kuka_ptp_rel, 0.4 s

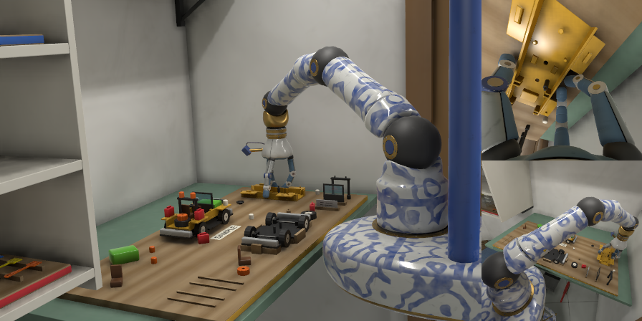R joints 40 58 1 58 0 64 52, 534 -388 34, 1 1 -100, -2 -100 -1, 58, tips 0 -84 146, 12 7 147, -12 7 147. Torso joints 486. Base. Camera -203 1212 471, 46 -86 -20, -89 -46 -6

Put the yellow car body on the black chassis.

PTP_REL {A1 -0.01, A2 0.11, A3 0.00, A4 -0.10, A5 0.00, A6 0.00, A7 0.01}
GRIP(43.6)
SET_thumb({thumb_x 0.0, thumb_y 16.4, thumb_z 0.8})
SET_index({index_x -4.8, index_y -2.8, index_z -0.1})
SET_middle({middle_x 5.1, middle_y -2.0, middle_z 0.0})
